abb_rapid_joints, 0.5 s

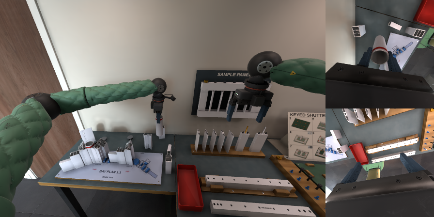R joints 111 64 -91 125 -73 99 -118, 595 -302 373, 0 0 -100, 0 -100 0, 110. L joints 93 35 -88 102 93 -93 -22, 773 72 243, 1 0 -100, -100 0 -1, 43. Torso joints 610. Base. Camera 155 3 638, 89 7 -46, 7 -100 0
T_ROB_R: MoveAbsJ [111.1,64.4,-91.0,124.8,-72.5,99.4,-118.3], vmax, fine, tool0;
T_ROB_R: g_MoveTo 110.0;
T_ROB_L: MoveAbsJ [93.2,34.8,-87.9,102.0,92.6,-93.0,-22.3], vmax, fine, tool0;
T_ROB_L: g_MoveTo 42.7;
Set_torso [609.5];
Set_base [0.0,0.0,0.0];

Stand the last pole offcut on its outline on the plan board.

T_ROB_R: MoveAbsJ [111.2,64.4,-90.8,124.4,-72.3,99.6,-118.5], vmax, fine, tool0;
T_ROB_L: MoveAbsJ [95.9,48.8,-86.5,118.3,96.7,-95.2,-19.9], vmax, fine, tool0;
T_ROB_L: g_MoveTo 36.7;
Set_torso [605.3];
